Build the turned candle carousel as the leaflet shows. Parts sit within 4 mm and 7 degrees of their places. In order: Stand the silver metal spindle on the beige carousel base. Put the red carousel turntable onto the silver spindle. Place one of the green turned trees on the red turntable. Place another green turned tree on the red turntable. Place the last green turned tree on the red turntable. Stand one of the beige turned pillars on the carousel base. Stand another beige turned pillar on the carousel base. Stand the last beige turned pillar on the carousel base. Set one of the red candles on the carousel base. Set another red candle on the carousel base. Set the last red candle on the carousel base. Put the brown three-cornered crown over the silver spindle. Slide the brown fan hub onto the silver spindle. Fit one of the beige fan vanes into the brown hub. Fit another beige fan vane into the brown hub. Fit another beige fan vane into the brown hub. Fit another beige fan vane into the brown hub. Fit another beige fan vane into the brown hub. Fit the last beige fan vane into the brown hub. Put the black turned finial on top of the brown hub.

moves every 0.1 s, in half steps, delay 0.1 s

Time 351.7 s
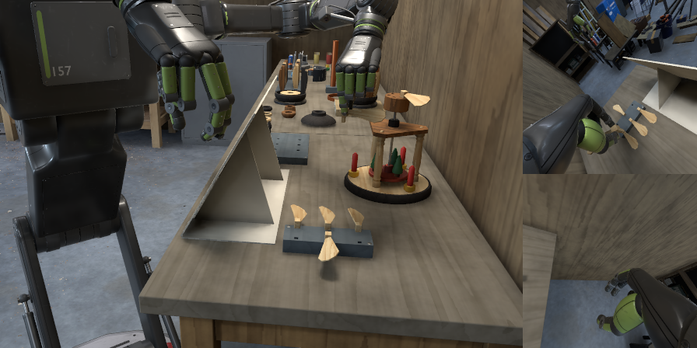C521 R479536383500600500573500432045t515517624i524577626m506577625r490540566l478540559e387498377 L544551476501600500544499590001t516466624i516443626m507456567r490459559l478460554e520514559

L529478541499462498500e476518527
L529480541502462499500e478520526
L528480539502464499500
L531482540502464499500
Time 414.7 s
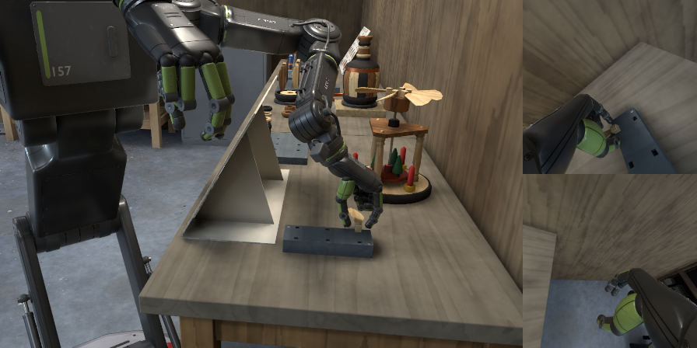C521 R479536383500600500573500432045t515517624i524577626m506577625r490540566l478540559e387498377 L548604453500600500401500513014t515474625i515433625m506457574r490459566l479461560e533525527

hold
hold
Lt500493500i500505500
hold
Li500505500
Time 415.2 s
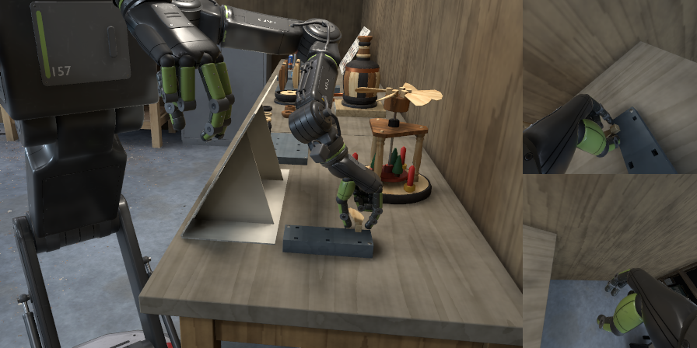C521 R479536383500600500573500432045t515517624i524577626m506577625r490540566l478540559e387498377 L548604453500600500401500513010t515471625i515435626m506457574r490459566l479461560e533525527

Lt500494500i500506500
Lt500495500i500505500
Lt500495500i501506500
Lt500498499i500503499
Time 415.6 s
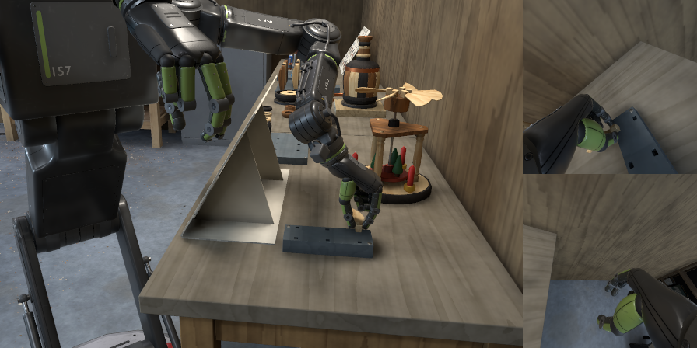C521 R479536383500600500573500432045t515517624i524577626m506577625r490540566l478540559e387498377 L548604453500600500401500513001t515465625i515440626m506457574r490459566l479461560e533525527

Lt501493498i501507498m500500498r500500498l500500498
L497496499m501500497r500500497
L497490499t501492498i501507498l500500497
L497482499m500500497r500500497
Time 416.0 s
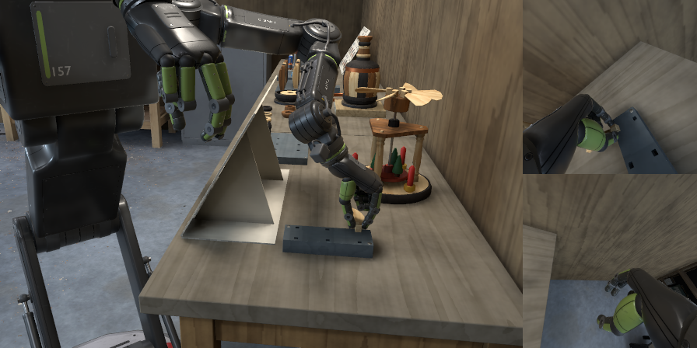C521 R479536383500600500573500432045t515517624i524577626m506577625r490540566l478540559e387498377 L548604453500600500401500513000t515464625i516441626m506457572r490459564l479461558e533525527

L496474502m500500497r500500497l500500498
L496468502m500500497l500500498
L498466501m500500497r500500497l500499498
L497468499500502500500
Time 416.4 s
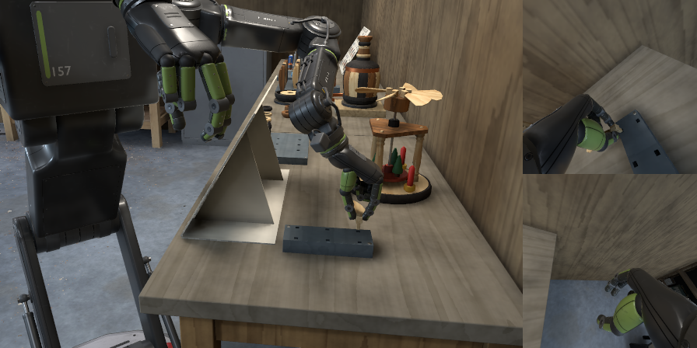C521 R479536383500600500573500432045t515517624i524577626m506577625r490540566l478540559e387498377 L548598453500600500401500513000t515464625i516441626m507457569r491460561l479461555e533524528

L498478501
Lm500499499r499499499l500499499
hold
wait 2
L496482500500498500500
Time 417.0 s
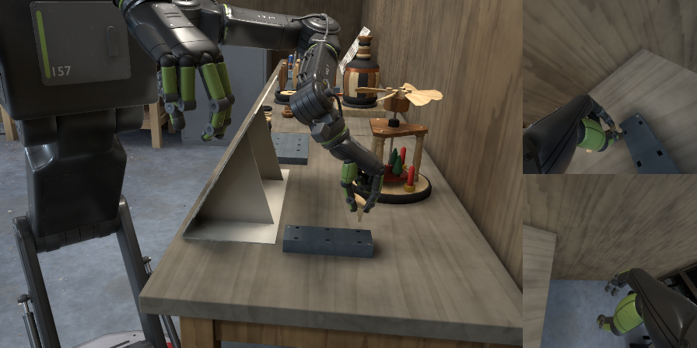C521 R479536383500600500573500432045t515517624i524577626m506577625r490540566l478540559e387498377 L548595453500600500401500514001t515464625i516441626m507455567r490459559l478459554e533522529

L495462503500496500500e502482504
L494438510500494500500
L494422519500492500500
L493416533500490500500
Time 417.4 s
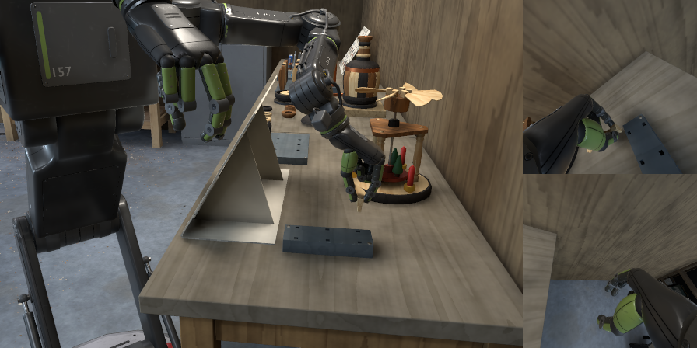C521 R479536383500600500573500432045t515517624i524577626m506577625r490540566l478540559e387498377 L548588454500600500401500511001t515464625i516441626m507455567r490459559l478459554e533519531

L491412546500488500500
L488416557500488500500
L487422564502486499500
L488430573502486499500
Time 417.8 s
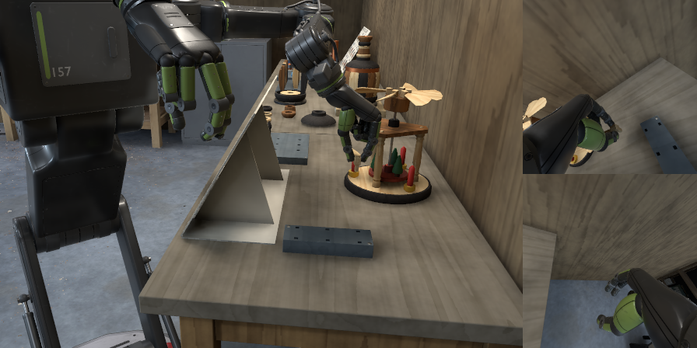C521 R479536383500600500573500432045t515517624i524577626m506577625r490540566l478540559e387498377 L546570463500600499400500503001t515464625i516441626m507455567r490459559l478459554e530515541

L490436578501486502500
L495440583501484502500
L500444584502484499500
L509450586502484499500
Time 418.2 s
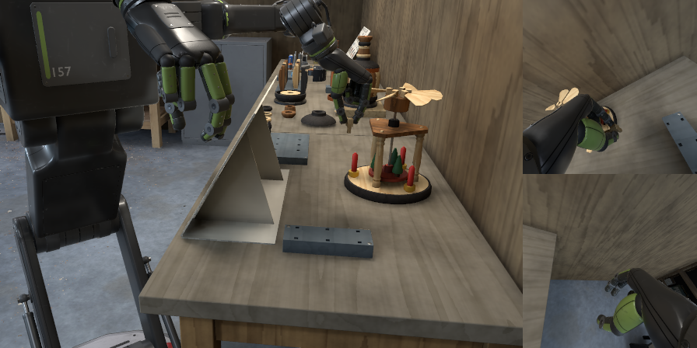C521 R479536383500600500573500432045t515517624i524577626m506577625r490540566l478540559e387498377 L545556480500600500400500492001t515464625i516441626m507455567r490459559l478459554e523513555

L517454589500484500500
L526458589501484502500e453510555
L535462585503484501500e459516541
L548468579502484499500
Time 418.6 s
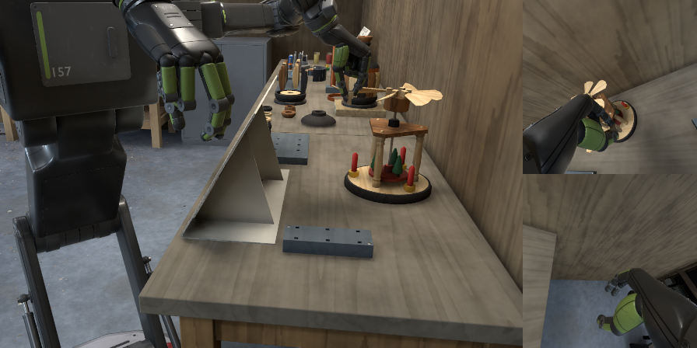C521 R479536383500600500573500432045t515517624i524577626m506577625r490540566l478540559e387498377 L549546499500600500402500480001t515464625i516441626m507455567r490459559l478459554e513514568

L558472573499484498500
L565478569500486500500
L571480566502486499500
L573486563502488499500
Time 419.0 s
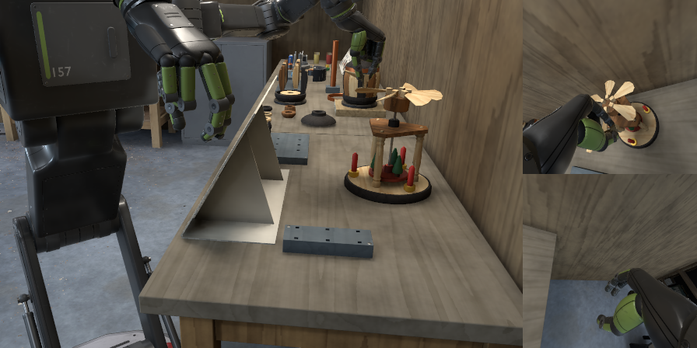C521 R479536383500600500573500432045t515517624i524577626m506577625r490540566l478540559e387498377 L561540515500600500405500469001t515464625i516441626m507455567r490459559l478459554e506515574

L573492558501490497500e503502496
L563502545501492497500
L548514533501492497500
L526524518
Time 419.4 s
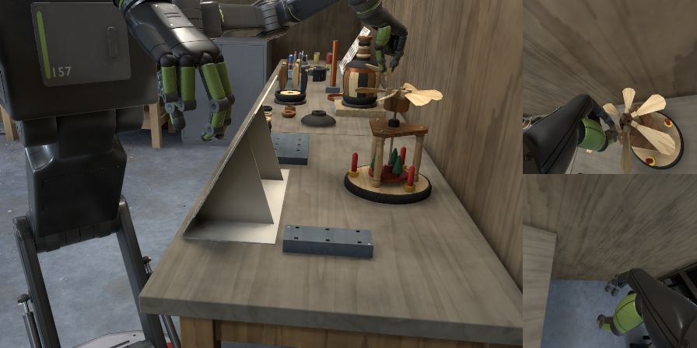C521 R479536383500600500573500432045t515517624i524577626m506577625r490540566l478540559e387498377 L577539528500600501408500461001t515464625i516441626m507455567r490459559l478459554e507515574

L505526504
L496516500
hold
hold
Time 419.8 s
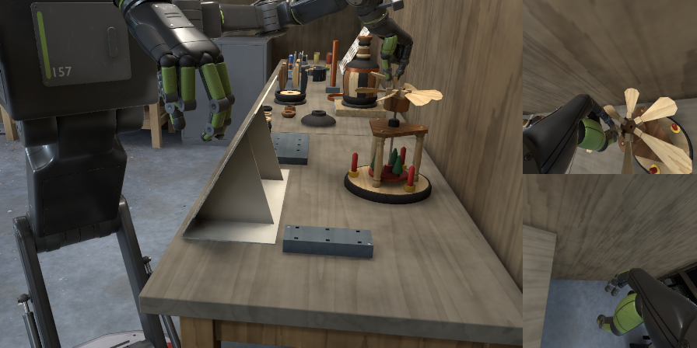C521 R479536383500600500573500432045t515517624i524577626m506577625r490540566l478540559e387498377 L581545530500600501409501459001t515464625i516441626m507455567r490459559l478459554e506515574

hold
L497498499
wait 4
L496500497502502499500
L496504493504504500500
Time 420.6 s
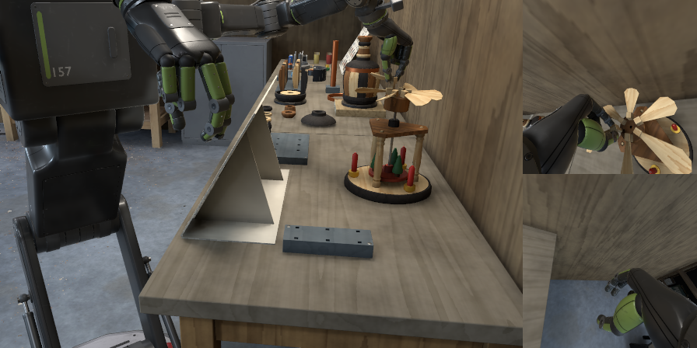C521 R479536383500600500573500432045t515517624i524577626m506577625r490540566l478540559e387498377 L581545530501600501409501459001t515464625i516441626m507455567r490459559l478459554e506515574

L497506495
L497508499502502499500
L497508504
L497506506
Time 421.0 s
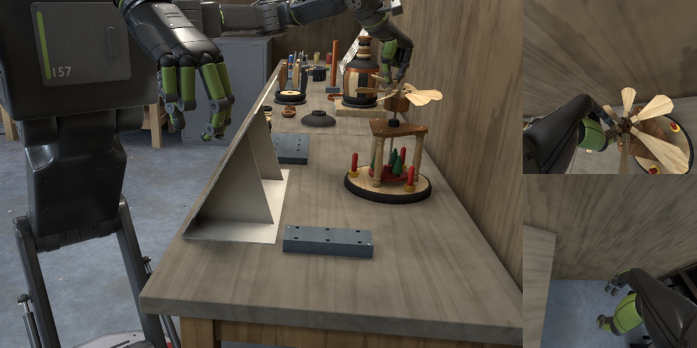C521 R479536383500600500573500432045t515517624i524577626m506577625r490540566l478540559e387498377 L581547529501600504408502461001t515464625i516441626m507455567r490459559l478459554e506515574

L497502504
L497502499
hold
L497500499
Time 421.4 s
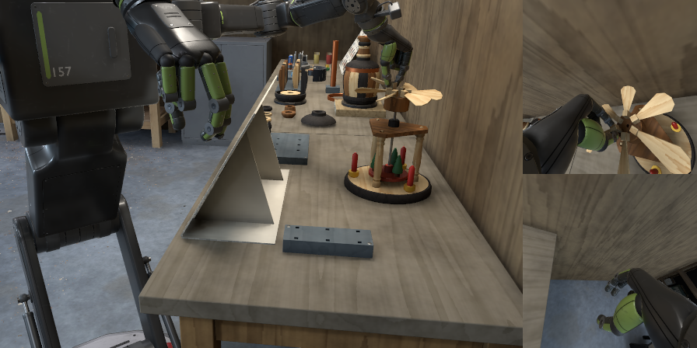C521 R479536383500600500573500432045t515517624i524577626m506577625r490540566l478540559e387498377 L581548530501600504408502462001t515464625i516441626m507455567r490459559l478459554e506515575

hold
hold
L496498502
hold
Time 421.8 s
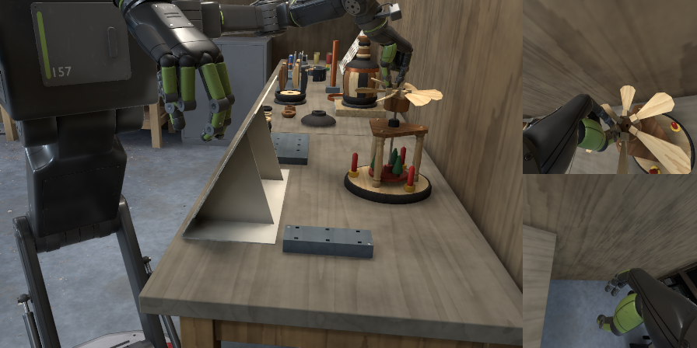C521 R479536383500600500573500432045t515517624i524577626m506577625r490540566l478540559e387498377 L581549529501600504408502462001t515464625i516441626m507455567r490459559l478459554e506515575

hold
hold
L496502500
L496506500
L497506499
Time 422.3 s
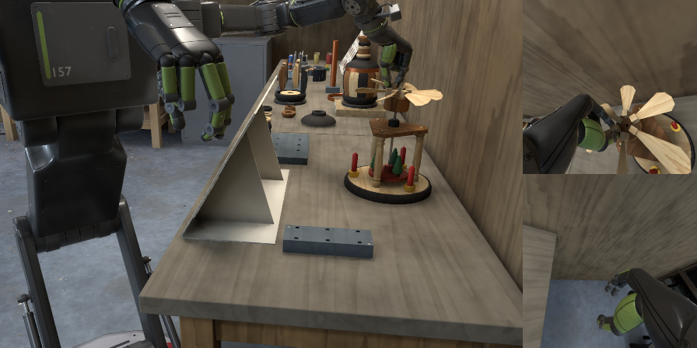C521 R479536383500600500573500432045t515517624i524577626m506577625r490540566l478540559e387498377 L581549530501600504408502462001t515464625i516441626m507455567r490459559l478459554e506515575

L497506499
hold
hold
hold
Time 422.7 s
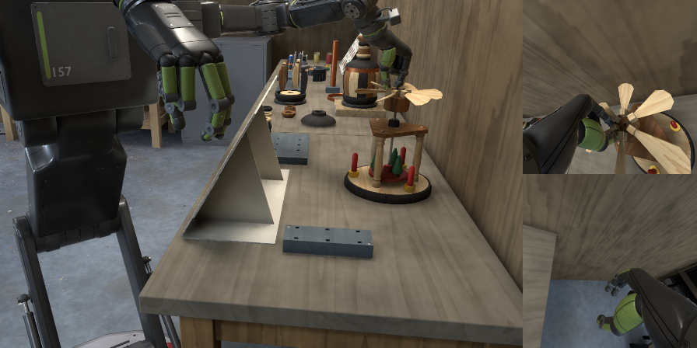C521 R479536383500600500573500432045t515517624i524577626m506577625r490540566l478540559e387498377 L581551529501600504408502462001t515464625i516441626m507455567r490459559l478459554e505515575

L498498501500506500500
L499498503500512500500
hold
L498496501
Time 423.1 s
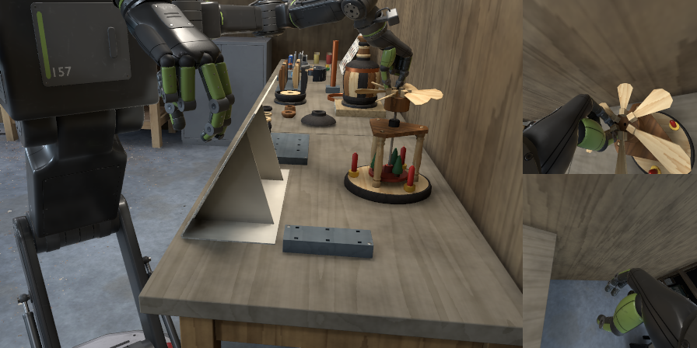C521 R479536383500600500573500432045t515517624i524577626m506577625r490540566l478540559e387498377 L581551529501600504406502466001t515464625i516441626m507455567r490459559l478459554e505515576

hold
hold
hold
Lt501495498i501505498
Lt500498500i500502500
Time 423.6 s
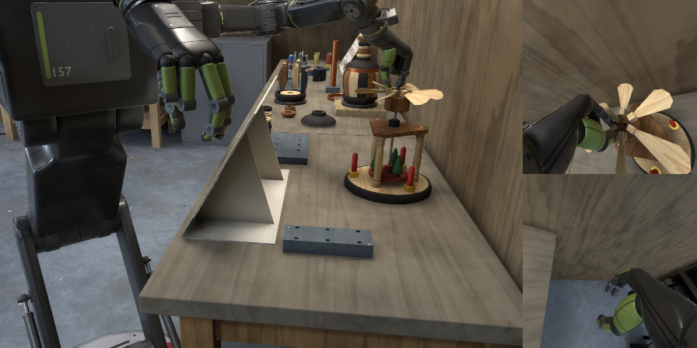C521 R479536383500600500573500432045t515517624i524577626m506577625r490540566l478540559e387498377 L581551529501600504406502466001t515464625i516441626m507455567r490459559l478459554e505515576

Lt500501500i500499500
Lt500503500i500497500
Lt500504500i499496500
L496498500
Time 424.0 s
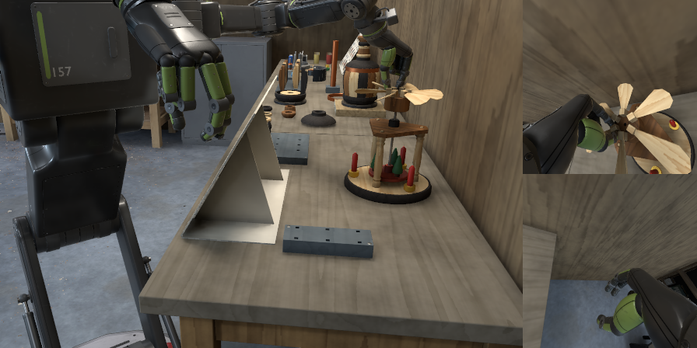C521 R479536383500600500573500432045t515517624i524577626m506577625r490540566l478540559e387498377 L581551529501600504406502466003t515466625i516440626m507455567r490459559l478459554e505515576

Lt500502500i499498500m500500501r500500501l500500501
hold
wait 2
L496496502
L496490505
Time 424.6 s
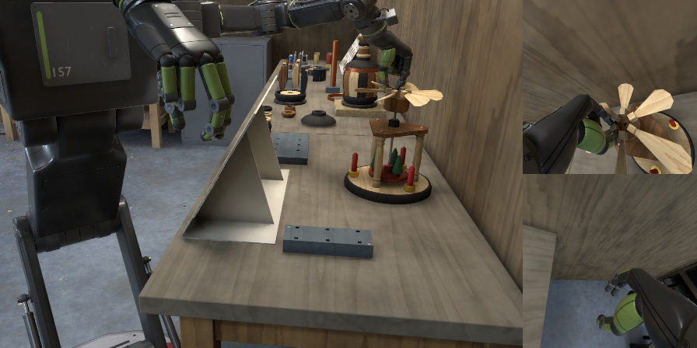C521 R479536383500600500573500432045t515517624i524577626m506577625r490540566l478540559e387498377 L581551529501600504406502466007t515469625i515437626m507455568r490459560l478459555e504515576

L497484506i500501500m500501501r500501501l501501501
L499476507m500501503r500501503l501502503
L504470507t500499500m500501504r500501505
L508464507m500500505l501501503
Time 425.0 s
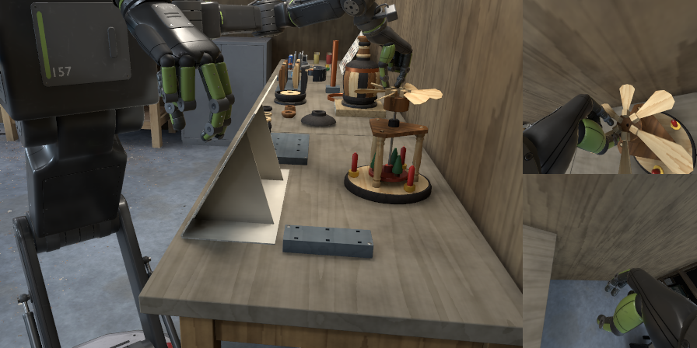C521 R479536383500600500573500432045t515517624i524577626m506577625r490540566l478540559e387498377 L581548531501600504406502466007t515469625i515438626m507456569r490460561l478460556e504515576

L510462506m500500502e512506489
L506474503m499500502r500500502l500500502
Ll500500501
hold
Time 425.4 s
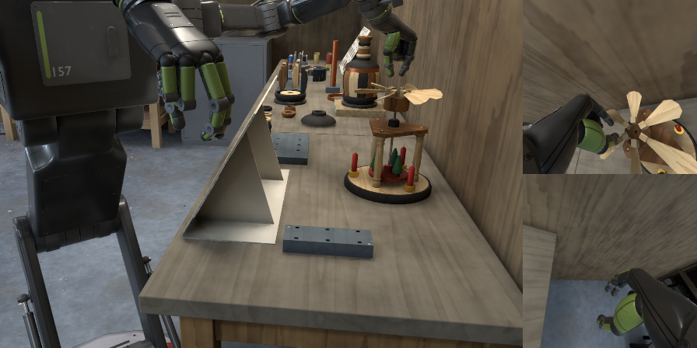C521 R479536383500600500573500432045t515517624i524577626m506577625r490540566l478540559e387498377 L583542532501600503406502466006t515468625i515438626m507457573r490460565l479461559e506515574

Lm500500501
hold
hold
L495480498498502501500
L491460496
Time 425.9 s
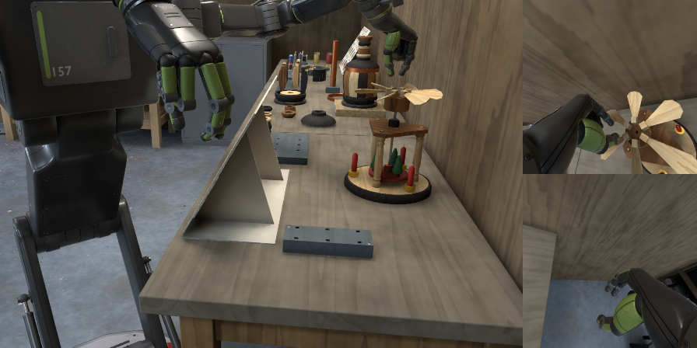C521 R479536383500600500573500432045t515517624i524577626m506577625r490540566l478540559e387498377 L583542532501600504406502467005t515468625i515438626m506457574r490460566l478461560e506515574

L480442484498500501500
L466432471497500499500
L449442453496500500500
L436466442
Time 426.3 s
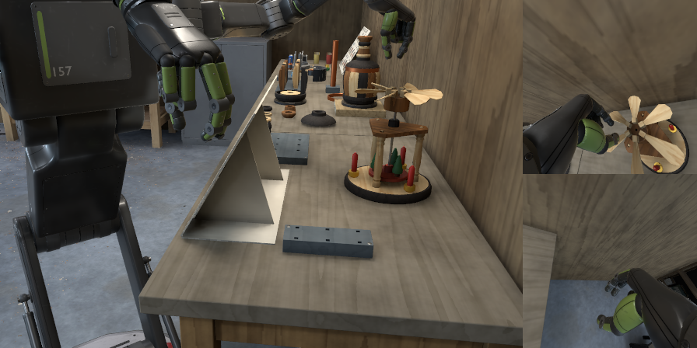C521 R479536383500600500573500432045t515517624i524577626m506577625r490540566l478540559e387498377 L578529527501600501406501467005t515468625i515438626m506457574r490460566l478461560e509515572

L446504452
L463534470498500501500
L482542487
L492536498
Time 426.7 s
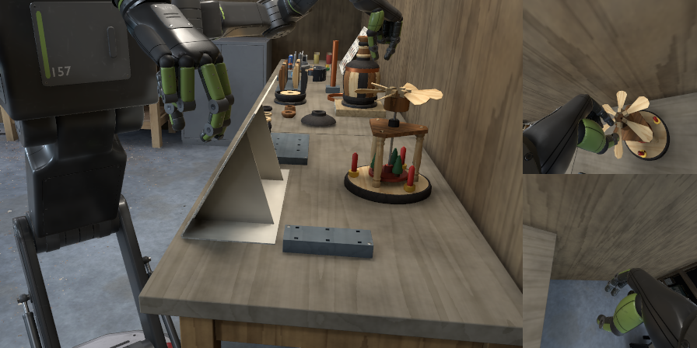C521 R479536383500600500573500432045t515517624i524577626m506577625r490540566l478540559e387498377 L569532518501600500406501467005t515468625i515438626m506457574r490460566l478461560e510514571

L496520500
hold
hold
hold
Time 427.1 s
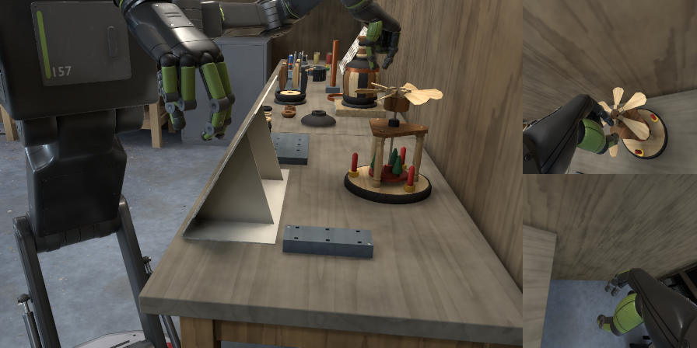C521 R479536383500600500573500432045t515517624i524577626m506577625r490540566l478540559e387498377 L569536518500600500406500467005t515468625i515438626m506457574r490460566l478461560e508514572

B500500501
B500500507
B500500518
B500500532
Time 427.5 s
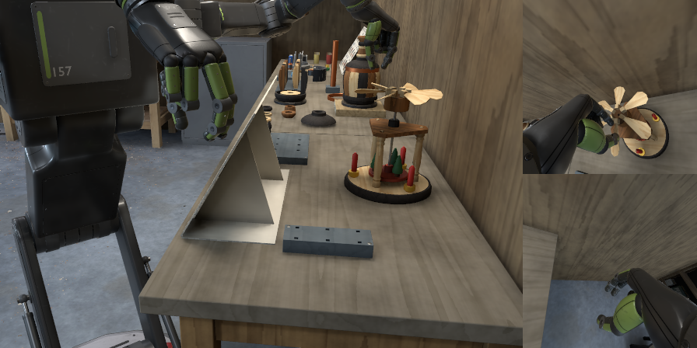C521 R480536384500600500574500433045t515517624i524577626m506577625r490540566l478540559e388498376 L568536520500600500406500466005t515468625i515438626m506457574r490460566l478461560e508514573

B501500544
B501501555
L498498501 B500501563
B500500569
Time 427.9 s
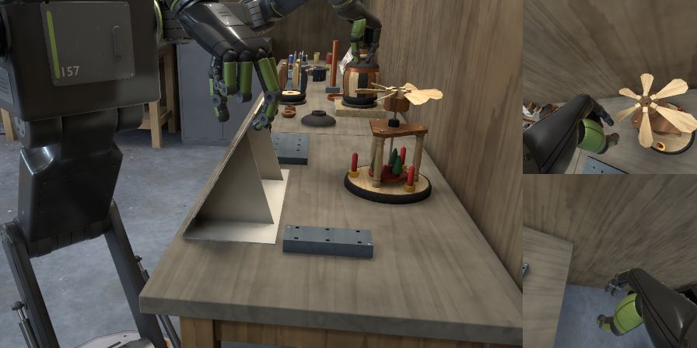C521 R495536396500600500583500444045t515517624i524577626m506577625r490540566l478540559e403498375 L563536543500600500412500453005t515468625i515438626m506457574r490460566l478461560e497514585

B501500573
B501501575
B501501575
B500500571
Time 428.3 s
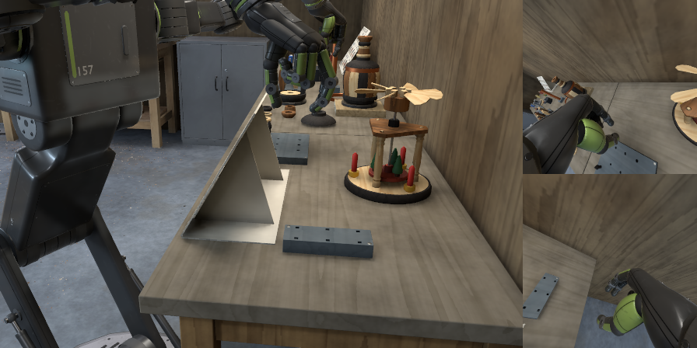C521 R514536418500600500593500464045t515517624i524577626m506577625r490540566l478540559e428498378 L547536577500600500425500434005t515468625i515438626m506457574r490460566l478461560e474514603

B500500564
B500501556
B501501547
B501500537
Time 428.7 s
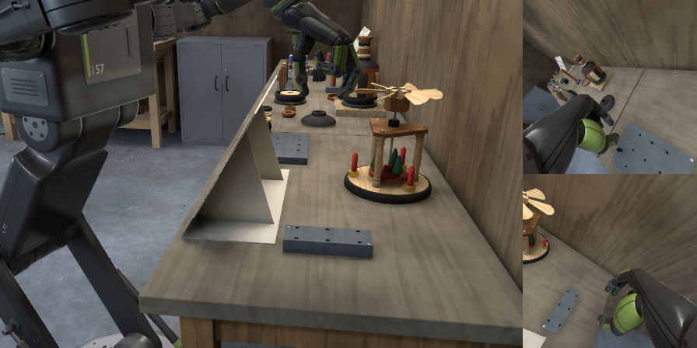C521 R526536440500600500598500482045t515517624i524577626m506577625r490540566l478540559e450498384 L529536602500600500438500421005t515468625i515438626m506457574r490460566l478461560e451514615

B500500523
B500500510
hold
hold
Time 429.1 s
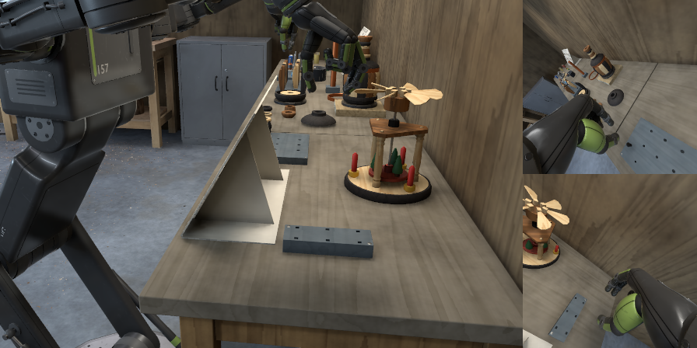C521 R529536447500600500599500488045t515517624i524577626m506577625r490540566l478540559e459498388 L522536609500600500443500418005t515468625i515438626m506457574r490460566l478461560e441514618

hold
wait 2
Lt500501500i500499500
Lt500509501i500489502m500498507
Lt500524502i502475502m499489531
